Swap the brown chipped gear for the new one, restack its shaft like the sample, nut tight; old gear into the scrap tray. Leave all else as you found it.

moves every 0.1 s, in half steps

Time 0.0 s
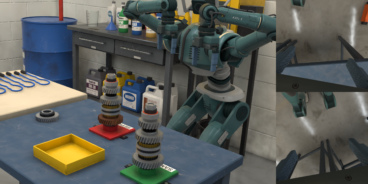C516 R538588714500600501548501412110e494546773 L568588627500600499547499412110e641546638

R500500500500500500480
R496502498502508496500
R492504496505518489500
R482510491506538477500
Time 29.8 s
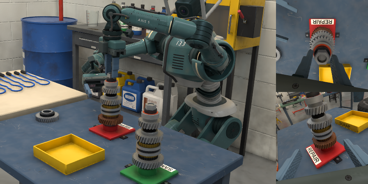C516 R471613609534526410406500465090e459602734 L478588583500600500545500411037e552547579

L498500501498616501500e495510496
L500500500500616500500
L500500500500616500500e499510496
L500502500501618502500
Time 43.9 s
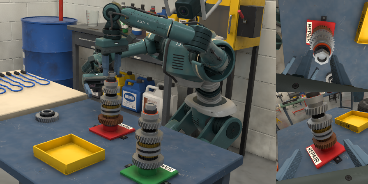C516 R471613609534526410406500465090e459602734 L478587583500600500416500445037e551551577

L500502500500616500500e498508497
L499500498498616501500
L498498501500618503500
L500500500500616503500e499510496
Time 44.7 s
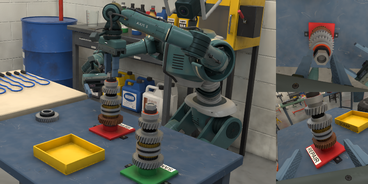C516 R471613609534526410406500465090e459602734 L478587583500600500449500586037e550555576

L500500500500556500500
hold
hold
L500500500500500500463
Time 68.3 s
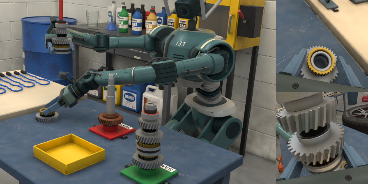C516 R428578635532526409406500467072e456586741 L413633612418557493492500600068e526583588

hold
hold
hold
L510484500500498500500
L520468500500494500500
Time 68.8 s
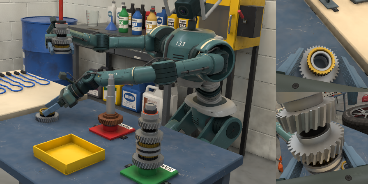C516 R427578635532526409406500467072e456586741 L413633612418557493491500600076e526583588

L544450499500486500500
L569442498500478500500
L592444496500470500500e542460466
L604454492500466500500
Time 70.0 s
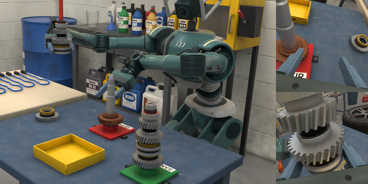C516 R427578635532526409406500467072e456586741 L473616602439557445433500574076e549572571

L568524434500468500500
L535528426500472500500
L501526432500482497500e522508489
L481518444e510502497
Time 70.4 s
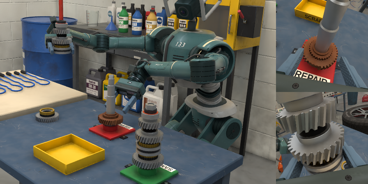C516 R427578635532526409406500467072e456586741 L481621588451557435420500560076e557575568

L478508464500498500500
L485504476
L492496489
hold
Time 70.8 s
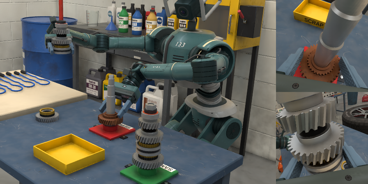C516 R427578635532526409406500467072e456586741 L477623582451557434420500559076e558575568

hold
L503498500500500500460
L503498500500500500460
L503498500500500500460
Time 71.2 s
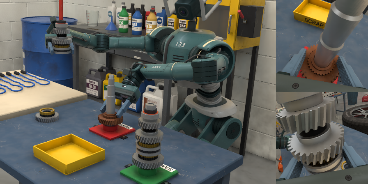C516 R428578635532526409406500467072e456586741 L477623582452558434420500559062e558575567

L501498502498500501460
L503498500498500501460
L503498500500500500490
L502498499500500500490
L502498499500500500490
hold
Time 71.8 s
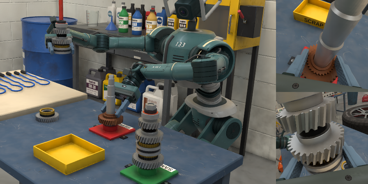C516 R427578635532526409406500467072e456586741 L477623582451557434420500560057e558576567

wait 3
L503490500
L503480500
L503456500
L503430500
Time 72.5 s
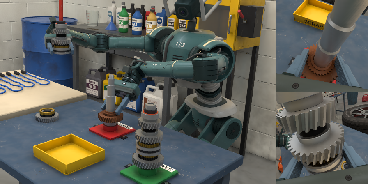C516 R427578635532526409406500467072e456586741 L477619582452558435420500560057e558574567

L503412500
L504402502
L504398502
L504394502e508454507
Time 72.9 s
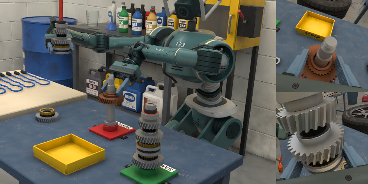C516 R427578635532526409406500467072e456586741 L477601582452558435420500560057e560568568

L504392502e506452508
L502384499e506452511
L493392490e504464509
L484404475500502503500e504472509
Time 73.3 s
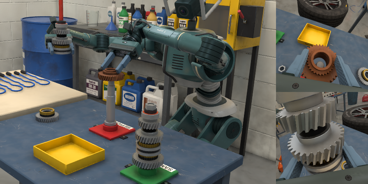C516 R427578635532526409406500467072e456586741 L476579580452558434419501559057e561559570

L467436450e505484504
L455470426498504504500
L451506414498504501500
L452528409498504501500
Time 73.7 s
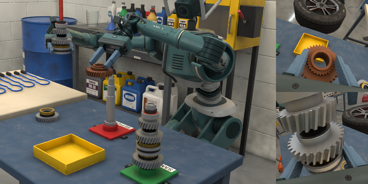C516 R427578635532526409406500467072e456586741 L467576565450558436421500561057e562558570

L454544412
L456552415498502501500
L459560418498504501500
L462566423
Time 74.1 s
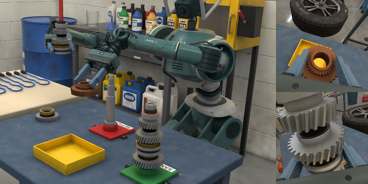C516 R427578635532526409406500467072e456586741 L457588546449558437422500563057e559565569

L466572425498504501500
L469574428e481528502
L472580433500504503500
L474582439
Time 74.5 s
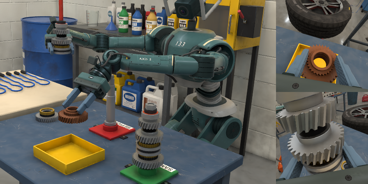C516 R427578635532526409406500467072e456586741 L450605531447558438424500565057e555572569

L479584448498504501500
L483576458
L491556474
L497532490
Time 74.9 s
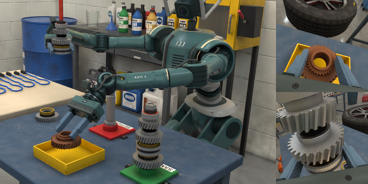C516 R427578635532526409406500467072e456586741 L447620523446558438425501566057e551580570

L500510503
L502498503
hold
hold
L507498512500502503500
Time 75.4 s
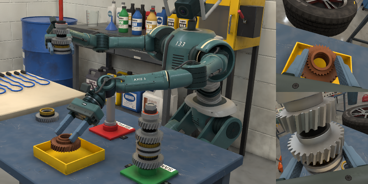C516 R427578635532526409406500467072e456586741 L446621523446558438425500566057e550581570

L510504523
L513518528
L512532526
L511538514
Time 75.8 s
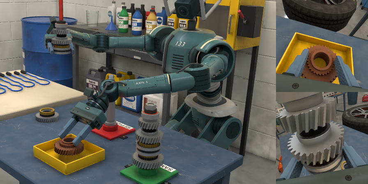C516 R427578635532526409406500467072e456586741 L448626527445557439425500567057e553583569

L505532506
L504522502
L502512503
L503504500
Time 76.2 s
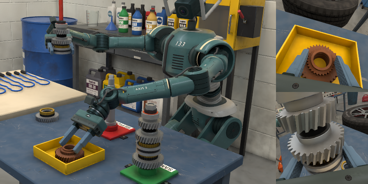C516 R427578635532526409406500467072e456586741 L448633528445557439425500567057e552586569

L501504502500500500518
hold
hold
hold
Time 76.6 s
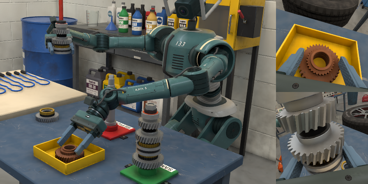C516 R427578635532526409406500467072e456586741 L448633528445557439425500567075e552586569

hold
L503498500
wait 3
L501482502
L500462503500502500500
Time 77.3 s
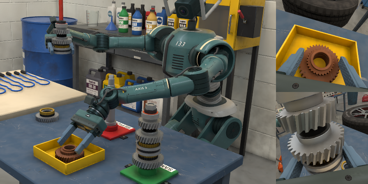C516 R427578635532526409406500467072e456586741 L448632528445557439426500567075e552586569

Re500500500 L492432509500506500500e505466496
L484414519500512500536e500456500
L468402537501518502500
L457410552500522500500
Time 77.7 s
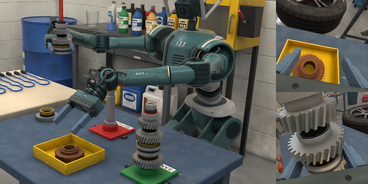C516 R427578635532526409406500467072e456586741 L443614533439557445432499574092e552578569

L448418567500522500500
L443432578498522501500
L440444587500522503500
L442458593501522502500
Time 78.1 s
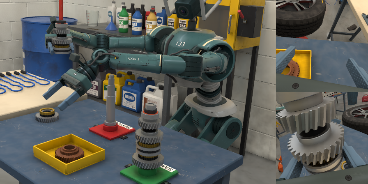C516 R427578635532526409406500467072e456586741 L433603547432557453443500582110e546573573

L446472601500522500500
L448484607500522500500e459488528
L452498609500522500500e462490529
L458510607500522500500
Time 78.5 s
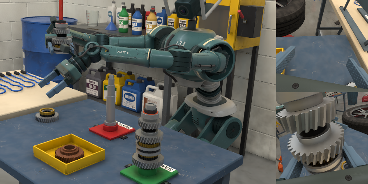C516 R428577635532526409406500467072e456586741 L420600571425557466459500591110e537570579

L465524606500522500500
L470534607498522501500
L475546604500522503500
L478556601501522502500
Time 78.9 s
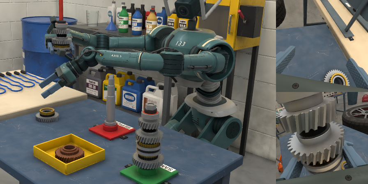C516 R427578635532526409406500467072e456586741 L414607591421557477472500596110e531574584

L485566594500522500500
L492572586500522500500
L496572568500520500500
L499564548500516500500
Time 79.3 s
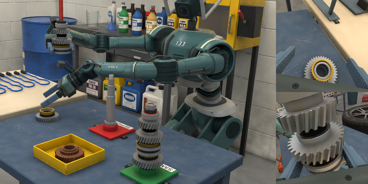C516 R427578635532526409406500467072e456586741 L412623610419557491488500599110e527581587

L502542526500510500500
L503520510
L501502502501502502500
hold
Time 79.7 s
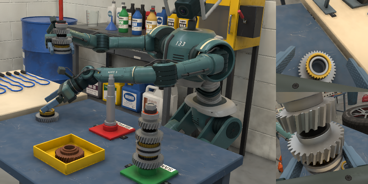C516 R427578635532526409406500467072e456586741 L412628612418557494492499600110e526585588

hold
L503498500
hold
L503506500497500500500
L503516500
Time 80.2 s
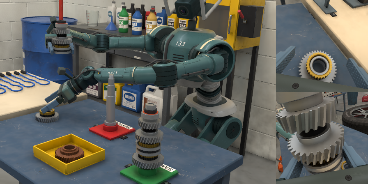C516 R427578635532526409406500467072e456586741 L412629612418557493492500600110e526585588

L503530500
L503540500
L501538502
L501530502
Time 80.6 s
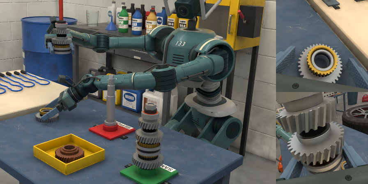C516 R427578635532526409406500467072e456586741 L412636612418557493492500600110e526589589

L501514502
L503508500
hold
hold
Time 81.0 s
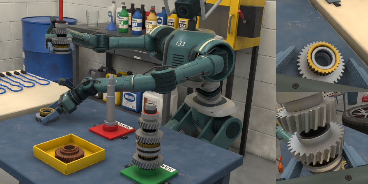C516 R427578635532526409406500467072e456586741 L412639612418557493492500600110e526591589

L500496500500498500460
L500496500500498500460e495490504
L501496502500500500460e500490500
L503496500500500500460
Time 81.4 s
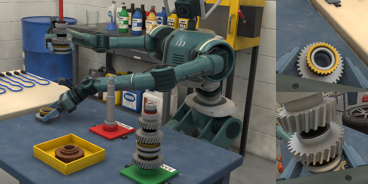C516 R427578635532526409406500467072e456586741 L412638612418557493491500600091e525590589

L503498500500500500460
L503498500500500500490
L503498500500500500490
L503498500500500500490
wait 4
L504488499
L506476498500498500500
L512446493500492500500
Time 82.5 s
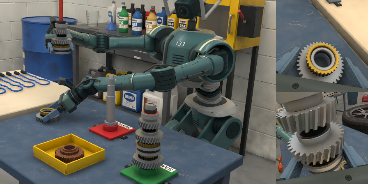C516 R427578635532526409406500467072e456586741 L412638611419558492491500600091e526589589

L519412488500486503500
L533394480500478503500
L547388472500474503500
L559388468500472503500
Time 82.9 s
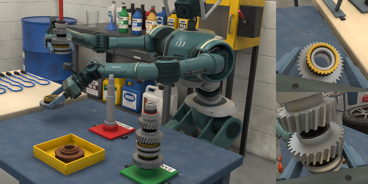C516 R427578635532526409406500467072e456586741 L418621607421558481476500597091e529580585

L565392466500472503500
L570398463498472501500
L572402463498472501500
L580404463500470503500
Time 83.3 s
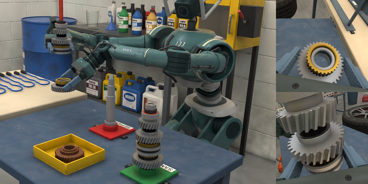C516 R427578635532526409406500467072e456586741 L430604600426558467460501592091e537570579

L582410463500470503500
L588414461498470501500
L592420463498470501500e550456483
L598424464500470503500
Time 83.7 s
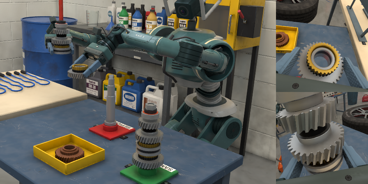C516 R427578635532526409406500467072e456586741 L449586591436559450439501579091e546562575

L601434464500472503500
L604452465498472501500
L600472467498472501500
L579490476498476501500
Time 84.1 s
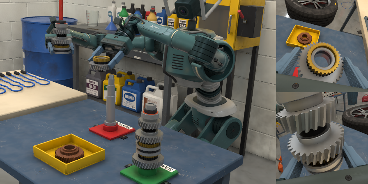C516 R427578635532526409406500467072e456586741 L467578585446558440426501567091e557558571

L555502486498484501500
L529504496498490501500
hold
L504492502
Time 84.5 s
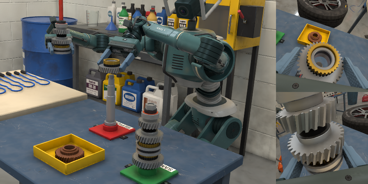C516 R427578635532526409406500467072e456586741 L477579582452558434419501559091e560559570

hold
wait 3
L505492504
hold
hold
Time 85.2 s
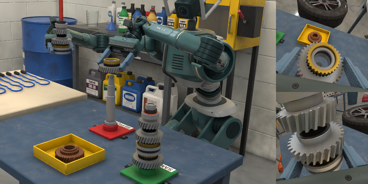C516 R427578635532526409406500467072e456586741 L477579582452558434419501559091e560559570

hold
L504502502497500502500
L504514502498500504500
L504536502
L503554500
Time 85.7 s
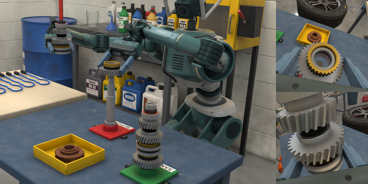C516 R427578635532526409406500467072e456586741 L477583582451557434419500559091e561561569

L504568502
L504568502e500526493
L504558502e499520496
L504544502e498518497
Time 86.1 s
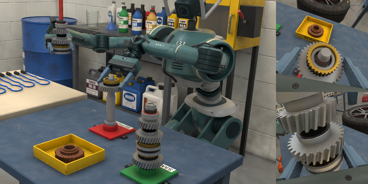C516 R427578635532526409406500467072e456586741 L477598581451557434419500559091e560567568

L504534505e498514497
L505532504e497510500
L504542502
L504556502
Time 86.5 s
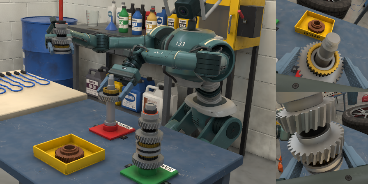C516 R427578635532526409406500467072e456586741 L477607581451557434420500559091e560570567

L505564504
L505566504
L505556504
L504544502
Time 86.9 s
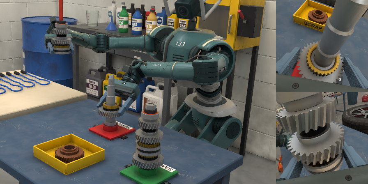C516 R427578635532526409406500467072e456586741 L477621581451557434420500560091e558576567

L504528502
L504516502
L502504503
L501502502498500501519
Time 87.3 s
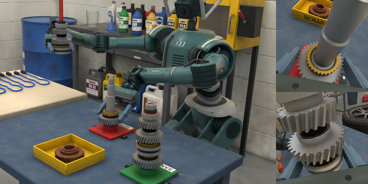C516 R427578635532526409406500467072e456586741 L477627581451557434420500559091e558579567

hold
L504496502
hold
hold
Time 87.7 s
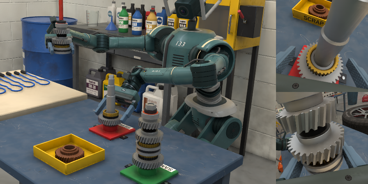C516 R428578635532526409406500467072e456586741 L477626582451556434420499560110e557579567

hold
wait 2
L503500500
L500502500
hold
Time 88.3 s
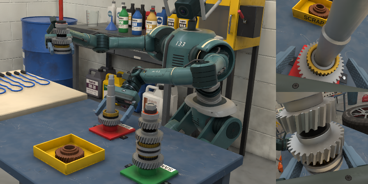C516 R427578635532526409406500467072e456586741 L477627581451557434420500559110e557579567

hold
hold
R508488497 L510490510
R514488489 L518484521502500499500
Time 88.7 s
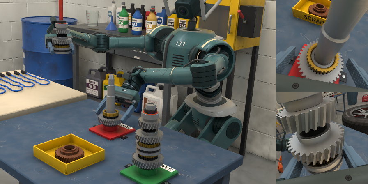C516 R428578635532526409406500467072e456586741 L477627582451557434420500560110e557579567

R526486475 L531474534506498495500
R537484462e499488486 L544470542514496489500
R550482450 L556470538522496483500
R558478441 L565472526528494481460
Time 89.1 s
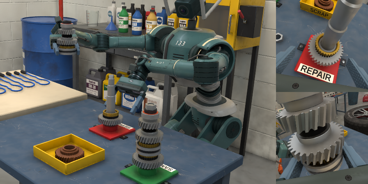C516 R436576626532526409406501467072e456585738 L487621590458568440418500558110e559576567

R565480434497498500500 L570478507532492479460
R566480431 L570484487532492479460
R566482431 L564492465534492479460
R567482432 L554498449533492480460
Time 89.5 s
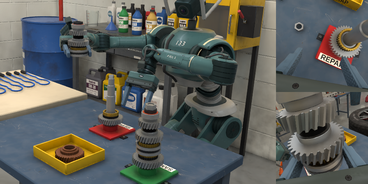C516 R449575611533526409406501466072e457583730 L500618586473586457415500553077e573574564

R567482432 L545504436533490480467
R567486432 L534510429533490480500
R565486434 L521516424534490482500
R566488435498498501500 L512522423534488485500
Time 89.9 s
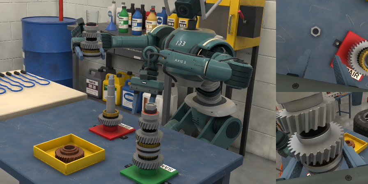C516 R463574597533526409406501466072e460581719 L506621571488597478411500546048e585577563

R566492435 L505530426534488485500
R565498436 L498538434529488486500
R560508443 L496538451524490489500e480502500
R550518450 L496530471517494492500
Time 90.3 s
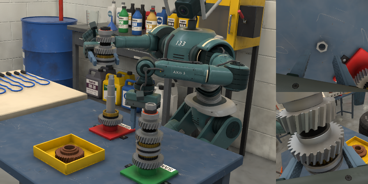C516 R475576585534526410406501465072e465579708 L506628559498600496408500540048e583578563

R538532464 L498514487
R526542475 L500506497502498499500
R512550489
R503552498497500500500
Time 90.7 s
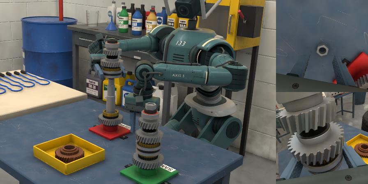C516 R482586578534526410406501465072e468584703 L506631557500600500407500538048e581579563

R500548503
R500540503
R500526503e500518503
R501516502498500501500e500510500
